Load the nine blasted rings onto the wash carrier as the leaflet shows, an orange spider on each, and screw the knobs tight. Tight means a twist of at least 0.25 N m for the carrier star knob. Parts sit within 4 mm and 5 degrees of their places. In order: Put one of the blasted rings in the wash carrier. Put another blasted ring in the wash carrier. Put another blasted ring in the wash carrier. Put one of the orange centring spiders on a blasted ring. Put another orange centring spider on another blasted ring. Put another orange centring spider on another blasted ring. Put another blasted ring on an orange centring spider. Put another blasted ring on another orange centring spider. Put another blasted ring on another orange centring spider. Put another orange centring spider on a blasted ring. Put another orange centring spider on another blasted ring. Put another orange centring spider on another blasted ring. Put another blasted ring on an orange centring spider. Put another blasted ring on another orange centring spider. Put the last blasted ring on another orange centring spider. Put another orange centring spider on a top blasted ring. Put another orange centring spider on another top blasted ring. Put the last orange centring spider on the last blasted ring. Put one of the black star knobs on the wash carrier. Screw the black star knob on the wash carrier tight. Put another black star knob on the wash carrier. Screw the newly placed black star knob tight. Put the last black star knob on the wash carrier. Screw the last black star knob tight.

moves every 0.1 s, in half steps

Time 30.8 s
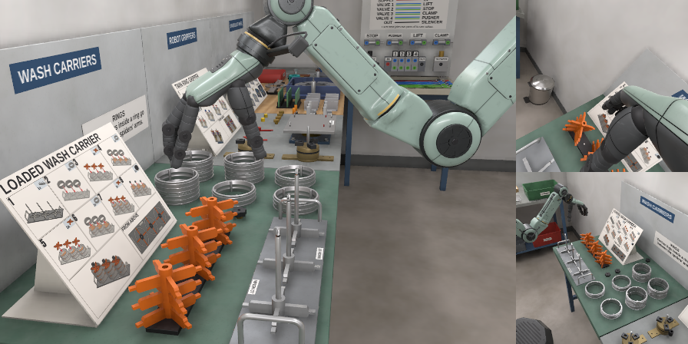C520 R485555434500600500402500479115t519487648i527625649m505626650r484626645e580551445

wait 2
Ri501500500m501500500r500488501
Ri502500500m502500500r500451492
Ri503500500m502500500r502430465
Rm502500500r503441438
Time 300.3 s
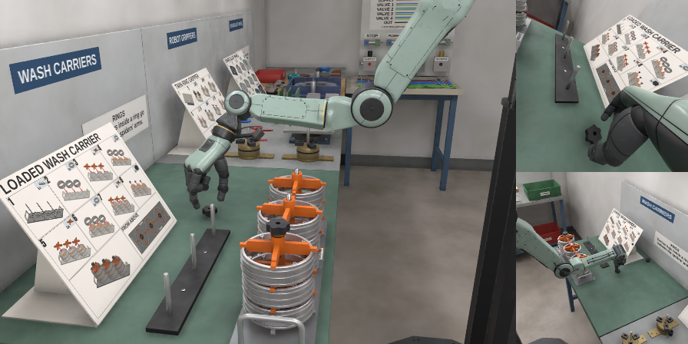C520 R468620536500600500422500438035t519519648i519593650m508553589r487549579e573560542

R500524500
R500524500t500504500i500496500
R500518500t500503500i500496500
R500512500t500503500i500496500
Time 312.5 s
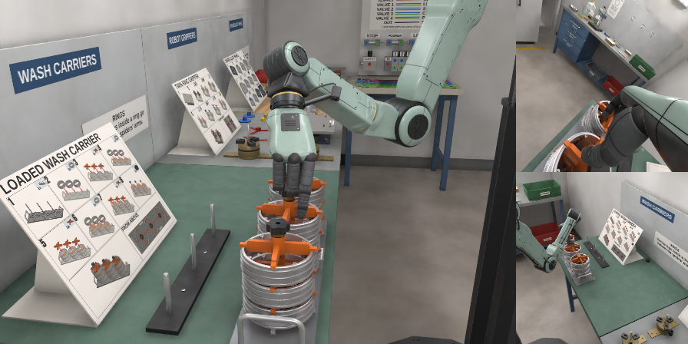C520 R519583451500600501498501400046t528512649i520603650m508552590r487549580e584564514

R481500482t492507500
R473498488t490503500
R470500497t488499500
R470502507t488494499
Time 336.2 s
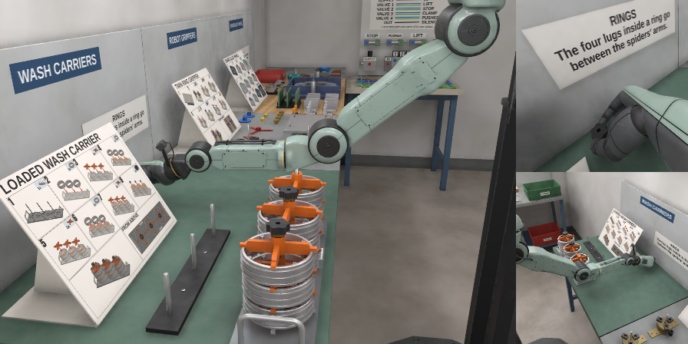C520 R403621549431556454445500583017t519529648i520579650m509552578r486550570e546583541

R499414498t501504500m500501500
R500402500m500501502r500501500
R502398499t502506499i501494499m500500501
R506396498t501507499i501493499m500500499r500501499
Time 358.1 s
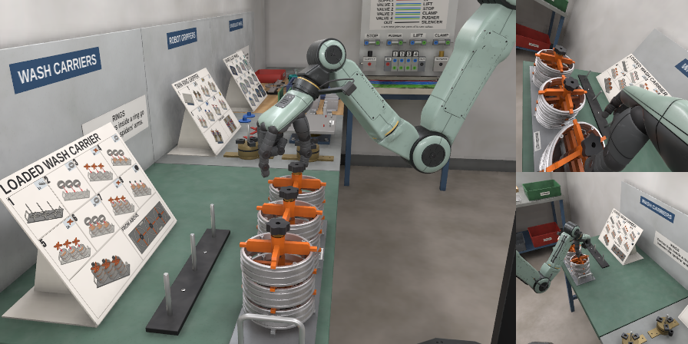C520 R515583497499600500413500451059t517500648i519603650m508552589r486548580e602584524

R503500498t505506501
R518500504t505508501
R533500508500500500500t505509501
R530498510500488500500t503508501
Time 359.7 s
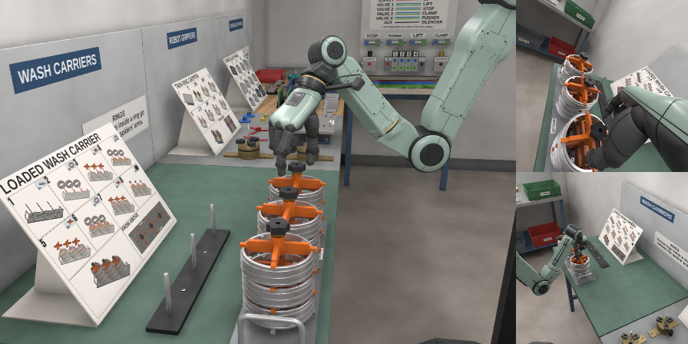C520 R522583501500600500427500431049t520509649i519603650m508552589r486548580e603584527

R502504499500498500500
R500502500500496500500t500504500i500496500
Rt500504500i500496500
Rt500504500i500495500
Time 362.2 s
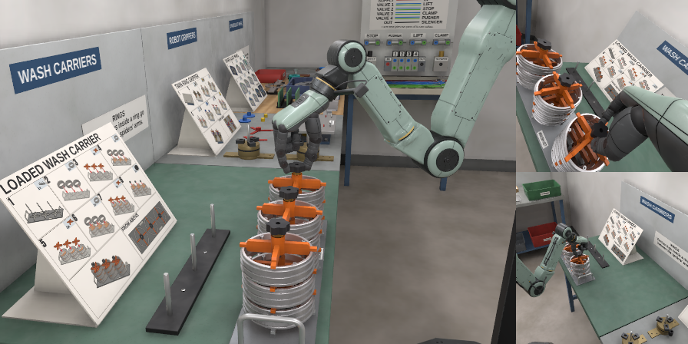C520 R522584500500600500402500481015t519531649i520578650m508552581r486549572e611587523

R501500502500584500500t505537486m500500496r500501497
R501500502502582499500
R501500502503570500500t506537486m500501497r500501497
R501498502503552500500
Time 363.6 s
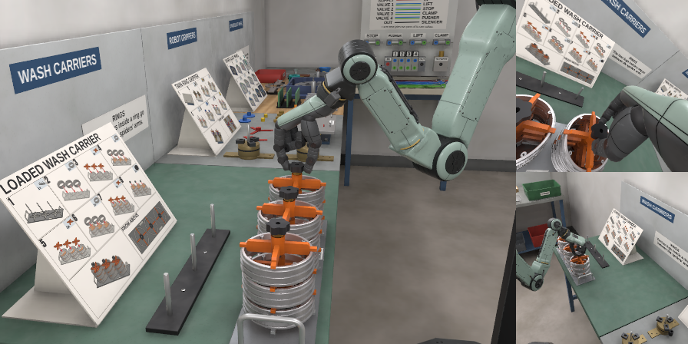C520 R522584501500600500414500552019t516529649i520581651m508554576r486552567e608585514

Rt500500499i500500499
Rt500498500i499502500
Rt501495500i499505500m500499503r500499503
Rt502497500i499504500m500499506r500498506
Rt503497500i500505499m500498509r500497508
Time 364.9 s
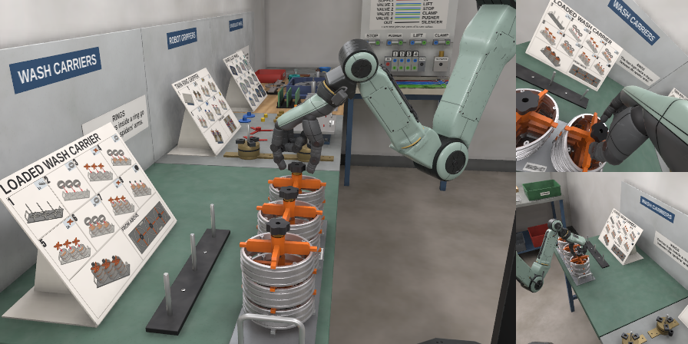C520 R522583500500600500406500535029t520523648i519589650m508552589r486549579e609586516

R501500502500424500500
R500498500498418501500
R500500500498418501500
R500500500498420501500
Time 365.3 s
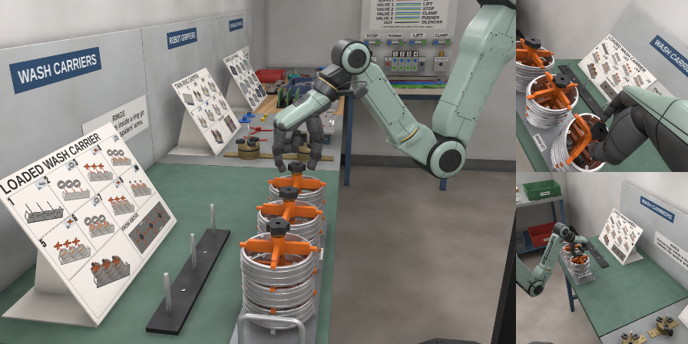C520 R522583501500600501403500476029t520523648i520589650m508552589r486549579e610587523

R500500500497426500500
R500500500499436498500
R500498500499456498500
R500498500497480500500
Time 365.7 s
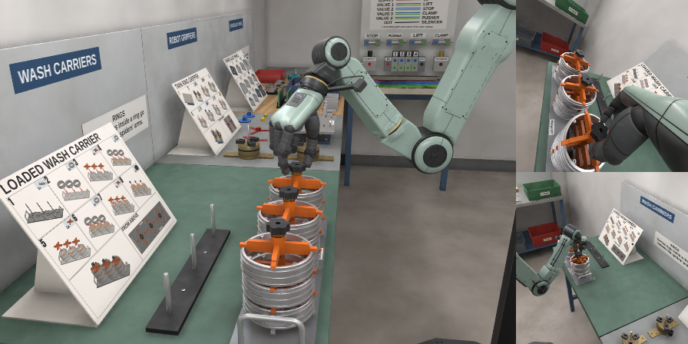C520 R522583500500600501424500435029t520523648i520589650m508552589r486549579e604585527

R500500500
R501500502500500500500
hold
hold
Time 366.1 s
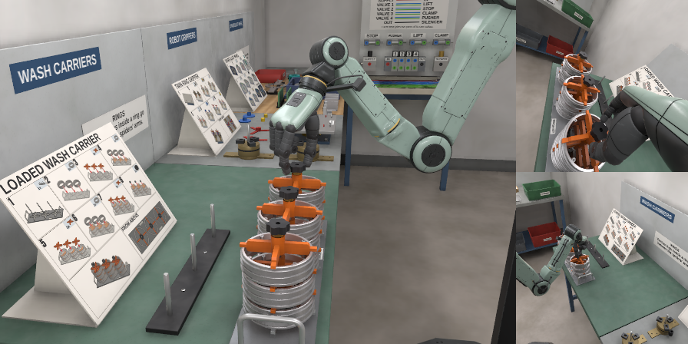C520 R523583501500600500426500433029t520523648i520589650m508552589r486549579e604585527

R499502498t500503500i500497500
Rt500505500i500495500
Ri500495500
Rt500504500i501495500
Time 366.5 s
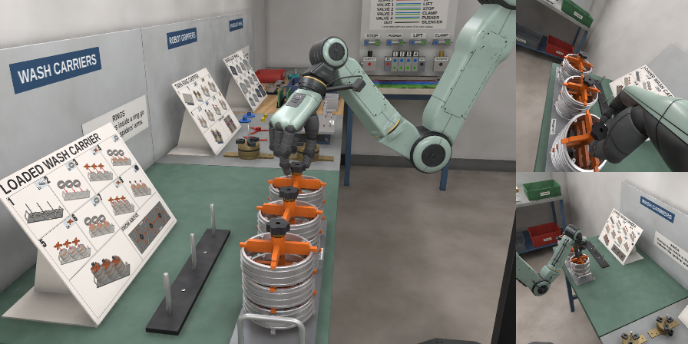C520 R522584500500600500426500433023t520527648i520585650m508552589r486549579e604585527

Rt500503500i501495500
Rt500503500i501495500
Rt500503500i500495500
Rt499500500i500499500
Rt501513497i502486496m500500499r500500498
Rt502527492i504473491m500500496r500500496
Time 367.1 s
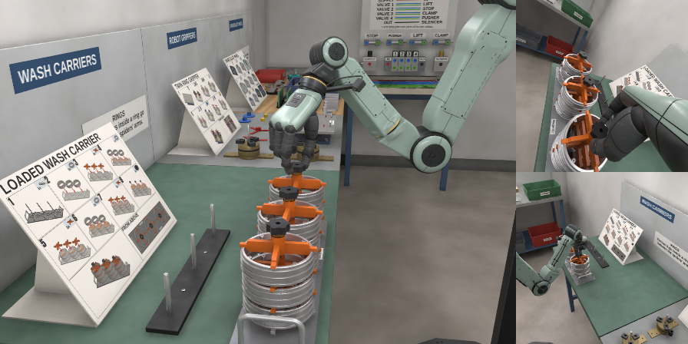C520 R522584500500600500426500433017t520530648i521580650m508552588r486549578e604585527

Rt504536487i506464485
R501500502m500500496r500500497
Rt503536487i506464485m500500496r500500497
Rm500500496r500500497
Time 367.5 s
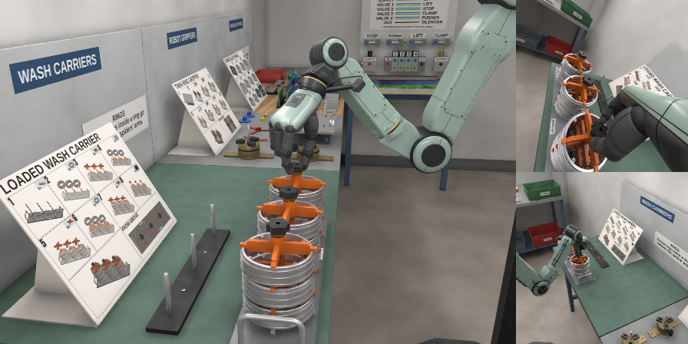C520 R522584501500600500425500433015t521532648i522580650m508552583r486549574e604585527

R502500499500510500500m500500496r500501497
R502500499500526500500m500500496r500501497
R502500499500546500500
R500500500502566499500t505535487m500501497r500501497
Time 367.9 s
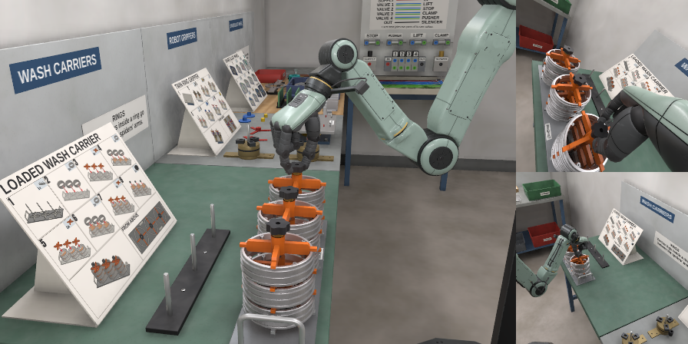C520 R522584500500600500410500456014t515532648i524579650m508552578r486550570e608586526

R498500501502578499500
R500500503501582502500t513535487m500501498r500501498
R501500504501582502500
R499498506502582499500t518535488i502467486m500501499r500501499
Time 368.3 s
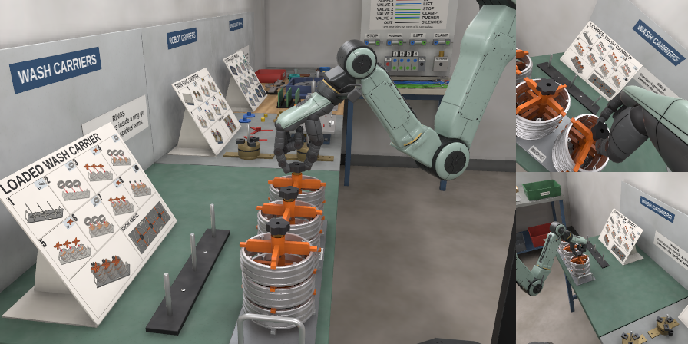C520 R522584500500600499401500516013t510533647i525577650m508553576r486551568e612587520

R501498504502574499500
R502500503502558499500t520536487
R502498503502538499500
R504498505502518499500
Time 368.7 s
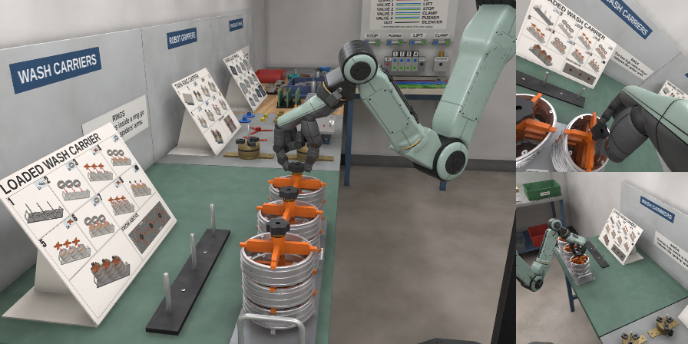C520 R522584500499600499413500550014t511532647i521577649m508554575r486552568e608585515

Rt520537487i505468487
hold
Rt521537486
R500500500i503467486
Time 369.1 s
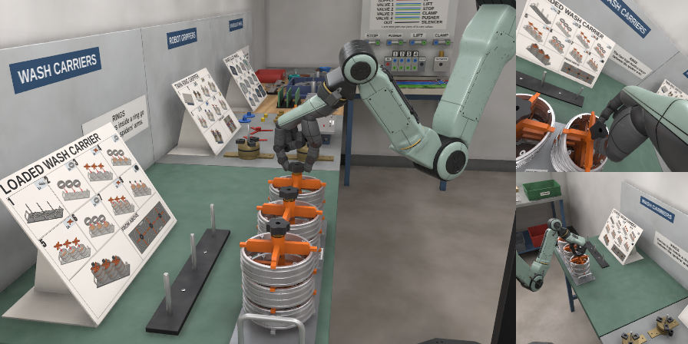C520 R522584501500600500414500550014t514532648i525578650m508554575r486552568e608585514

Rt515528491i501472489
R500498500t506510498i501491498
Rt500501500i503500500
Rt499500500i502501500
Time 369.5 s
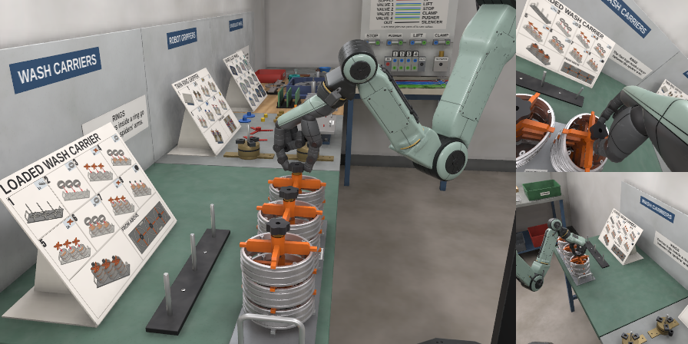C520 R522583501500600500414500551017t513530648i524579650m508554575r486552568e608585514

hold
Rt501500500i501500500
Rt501498500i500502500
Rt503493500i498507500m500499504r500499503
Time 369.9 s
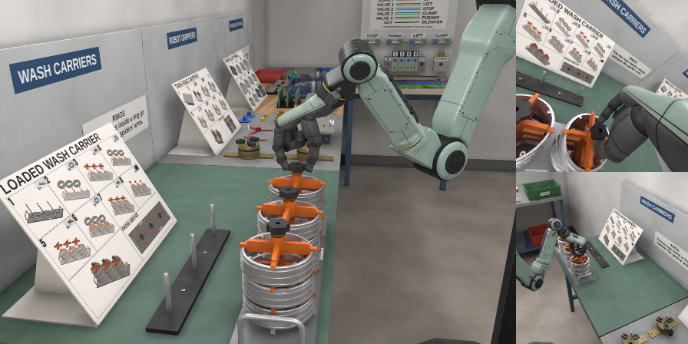C520 R522583501500600500414500551020t513529648i524581650m508554576r486552568e608585514

Rt506490500i497512500m500498508r500499506
Rt505493500i497509500m500498509r500499506
Ri497504500m500499508r500499507
Rt502502501i498499500m499500507r500498507
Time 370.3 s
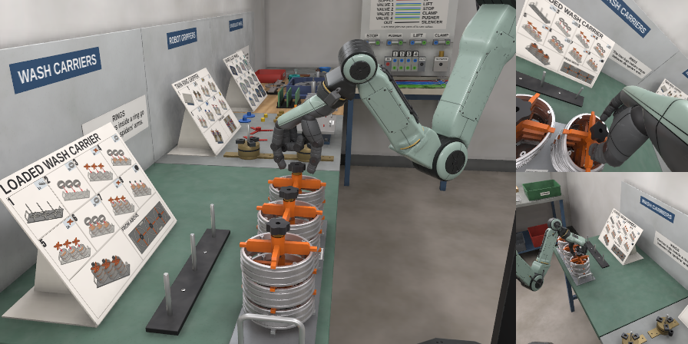C520 R522583501500600500414500551032t519521648i520591650m508552586r486550576e608585514

Rt501505500r500498505
Rt501511499i500492499m500501500r500499500
R500500500500498500500t500501500i500499500m500501501r500500501
R500500500500494500500
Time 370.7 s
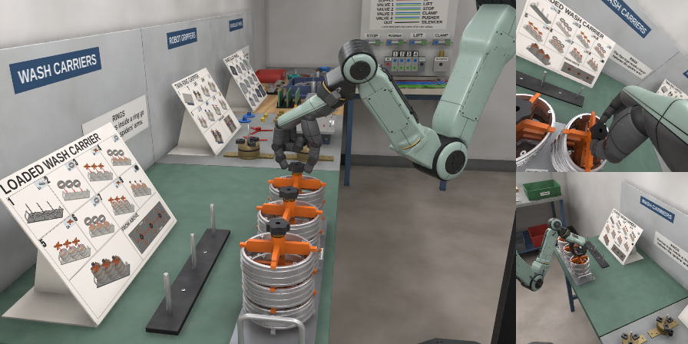C520 R522583501500600500413500550024t520527648i520587650m508552589r486548579e608585514

R500498500500478500500t500495501
R500498500500458500500
R500500500500440500500t500499500
R501502502500424500500
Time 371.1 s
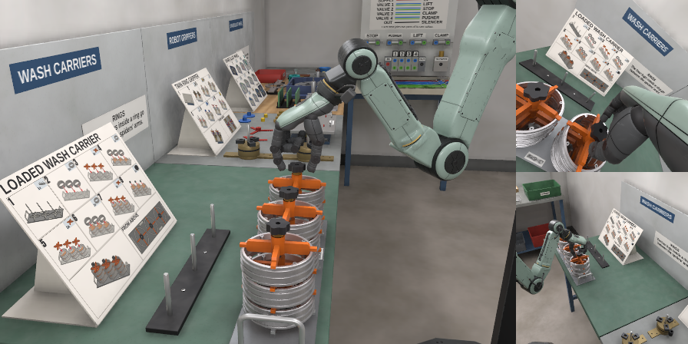C520 R522583501501600501401500516029t520523649i520589650m508553590r486549580e610586518

R500500500498418501500
R500500500498416501500
R500500500498420501500
R500498500497432500500
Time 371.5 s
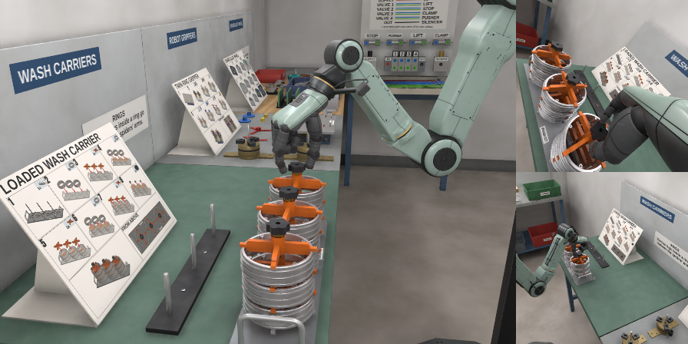C520 R522583501500600501410500456029t520523649i520589650m508553590r486549580e609586524

R500500500499448498500
R500500500499472498500
hold
hold
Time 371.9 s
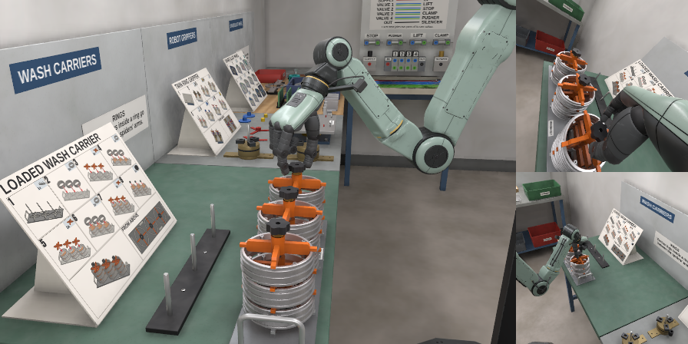C520 R522583501500600500420500440029t520523649i520589650m508553590r486549580e605585526

Rt500502500i500498500
R500502500t500505500i500495500
Rt500505500
Rt500505500i500495500
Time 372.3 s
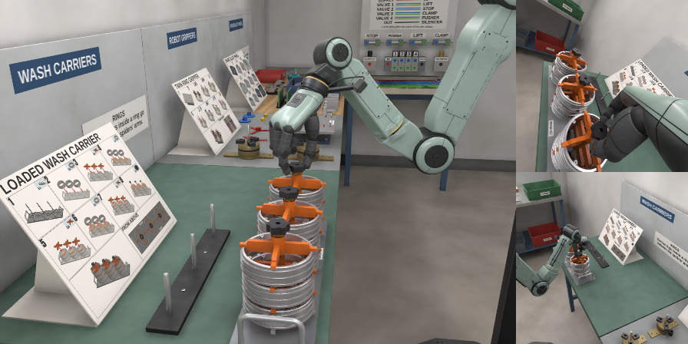C520 R522584501500600500420500441022t520528649i520585650m508553590r486549580e606585526

Rt500504500i500494500
Rt500504500i500494500
Rt500504500i500494500
Rt500506498i501493498m500500499r500500499
Rt501520495i503479494m500500496r500500497
Rt503533488i506467487r500500496
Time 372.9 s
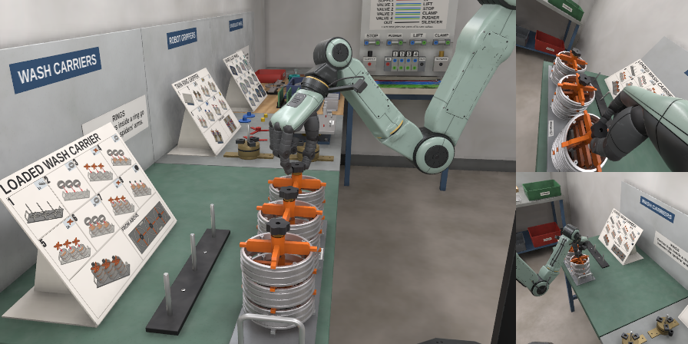C520 R522584500500600500419500441016t520531648i520580650m508553588r486549579e606585526

Rt503536486i506465485m500500496
Rt504537486i506464485m500500496r500500497
R503498498500502500500t502536487m500500496r500500497
R503498498500518500500m500500496r500500497
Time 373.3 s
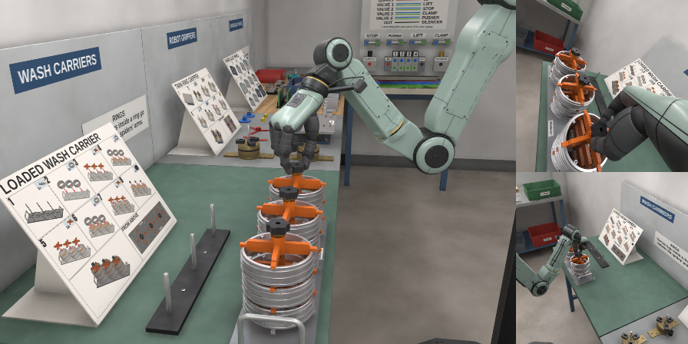C520 R522584501500600500419500442015t520532648i520579650m508553583r486549575e606586526

R500500500500536500500t504536486m500500496r500501497
R498500501501558502500m500500496r500501497
R500498503501576502500
R499498506500582500500t512536487m500501497r500501497
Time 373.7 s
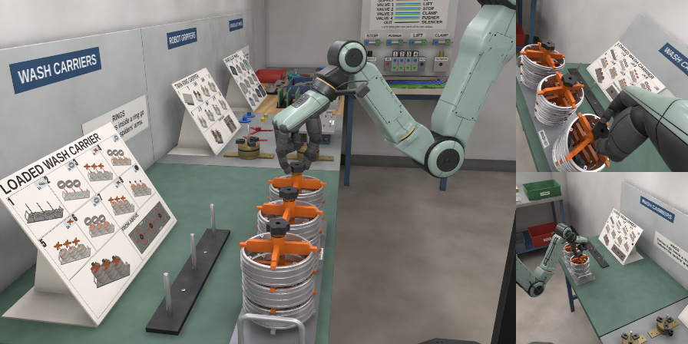C520 R523584500500600500402500479013t510533647i520578650m508553578r486550571e611587523

R499498506500582500500t517536487r500501497
R502498509503562500500
R502498509503536500500t524537487i506467486m500500499r500501498
R503498508502522499500
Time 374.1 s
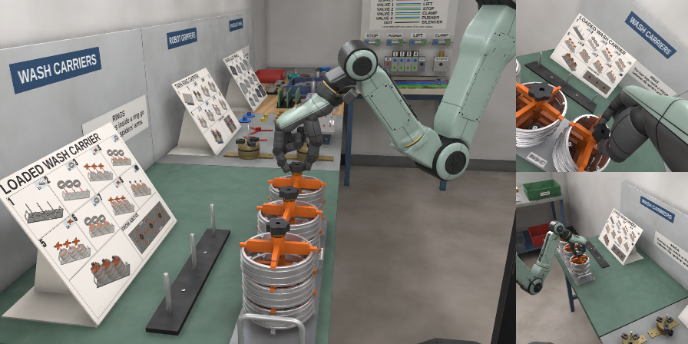C520 R522584500499600499402500521013t506533647i521577649m508554576r486551568e611587518

R504498509502520499500
R503498508502520499500t526537486
R503498508502518499500
R504498509502514499500t528538486i506468487
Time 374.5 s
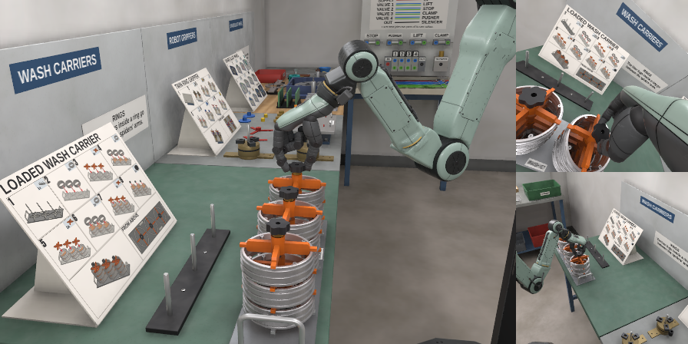C520 R522584500499600499405500531013t506533647i521577649m508554576r486551567e610586517

R505498506
hold
hold
Rt516524494i503480494
R504496505t503504499i501496499
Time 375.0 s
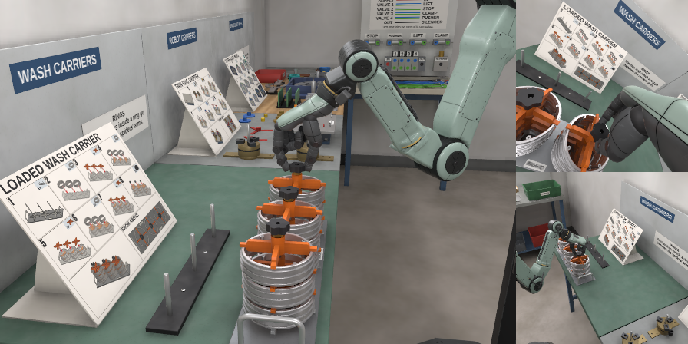C520 R522584500500600500406500533015t510532648i520578650m508554576r486551567e610586517

Rt500499500i500501500
hold
Rt500499500i499500500
hold
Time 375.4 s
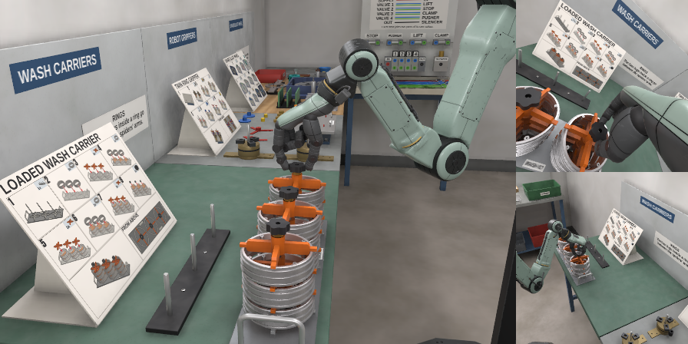C520 R522583501500600500406500535018t510530648i520581650m508554576r486551567e610586517

Rt500496500i499502500
Rt504493500i499507499m500499506r500498505
Rt506491501i499512499m500498509r500497507
Rt507494501i500509500m500499510r500497508
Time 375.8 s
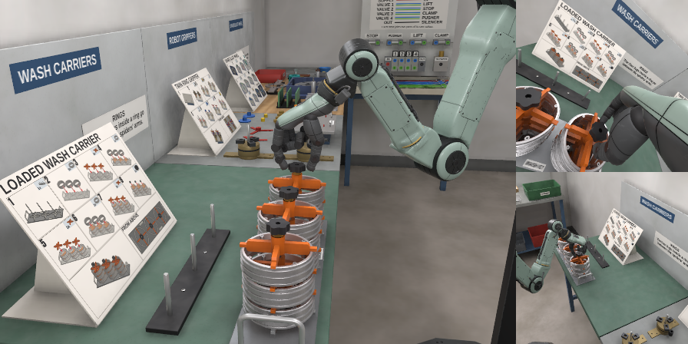C520 R522583501500600500406500535027t513524648i519588649m508552581r486549571e610586517

Rt505499501i500501501m500500507r500499507
R500492500t503498500i500501500m500501505r500500505
R500478500t502498500i500501500
R502458499499500508500r500500502
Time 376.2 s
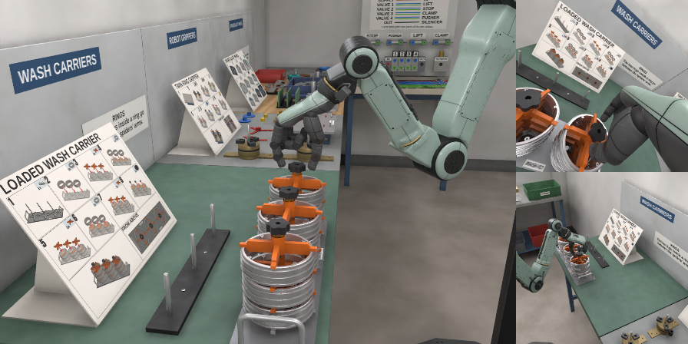C520 R522581501500600500406500535032t519521649i519592650m508553589r486548579e608585516

R503442500496500518500
R506434501496500525500
R507436502494500529500
R507442502494500532500
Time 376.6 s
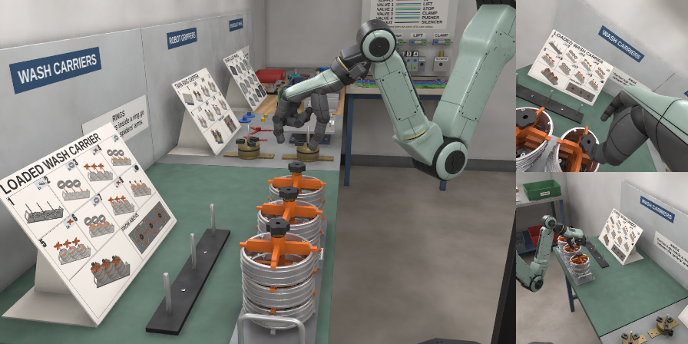C520 R523567501482598497408484535034t519520649i519593650m508553589r486548580e609586515

R506448501494500532500
R506452501494500529500
R506458501496500528500
R503470500497500522500
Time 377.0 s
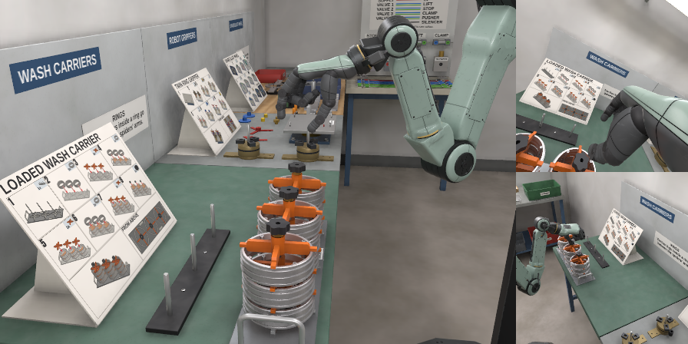C520 R523556501460591493414465536034t519520649i519593650m508553589r486548580e615588517

R503484500496500515500
R500492500
R500498500
hold
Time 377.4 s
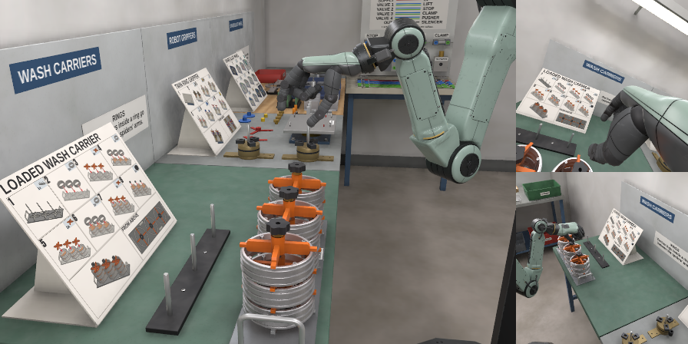C520 R523553501454588492416460537034t519520649i519593650m508553589r486548580e618588518

hold
hold
hold
hold
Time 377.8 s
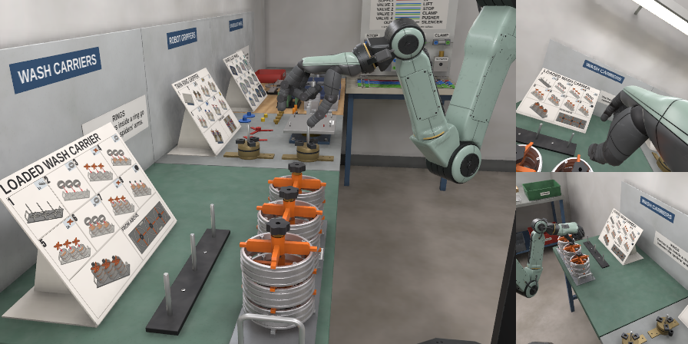C520 R523553501454588492416460537034t519520649i519593650m508553589r486548580e618589518

hold
hold
hold
hold
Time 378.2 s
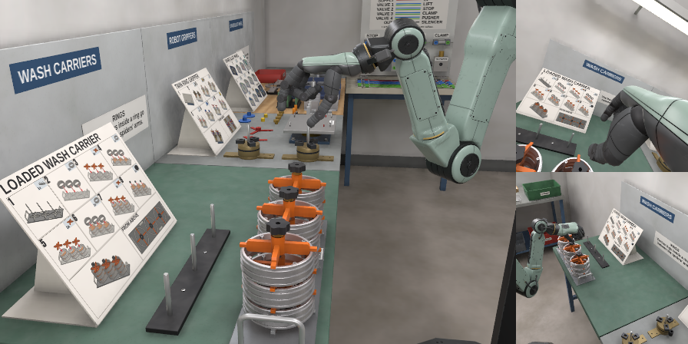C520 R523553501454588492416460537034t519520649i519593650m508553589r486548580e618589518

done
